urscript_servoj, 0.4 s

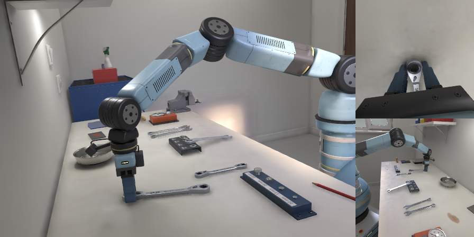R joints -28 68 48 68 -50 64 -137, 680 644 15, 0 0 -100, 58 -81 0, 37. Camera 217 1195 372, 46 -86 -22, -89 -46 -9
servoj([-0.4878, 1.1889, 0.8392, 1.1926, -0.8795, 1.1148, -2.3928])
rq_move(156)

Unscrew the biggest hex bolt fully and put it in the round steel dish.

servoj([-0.4873, 1.1807, 0.8421, 1.1927, -0.8740, 1.1232, -2.3947])
rq_move(129)
